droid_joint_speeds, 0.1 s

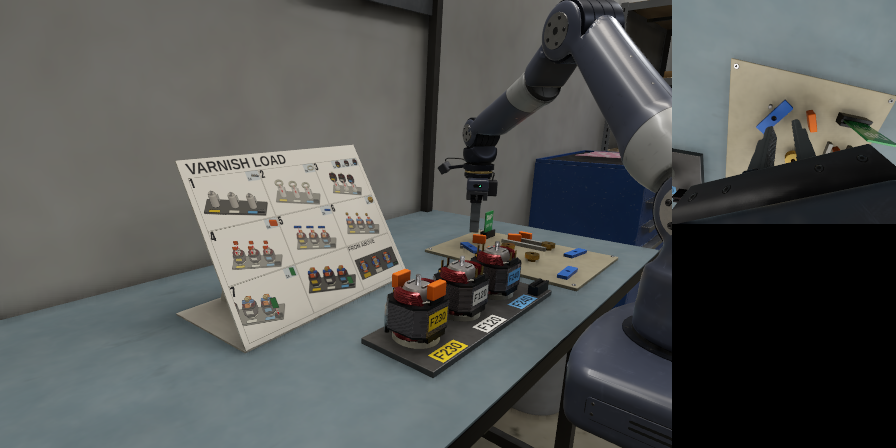R joints 32 54 62 0 64 119, 540 -296 55, -1 1 -100, 49 -87 -1, 25. Torso joints 528. Base. Camera 8 691 331, 70 -67 -25, -70 -72 0

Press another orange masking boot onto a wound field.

[0.11, 0.16, -0.29, 0.00, 0.10, 0.10, 0.77, 0.001, 0.000, 0.000, 0.00]
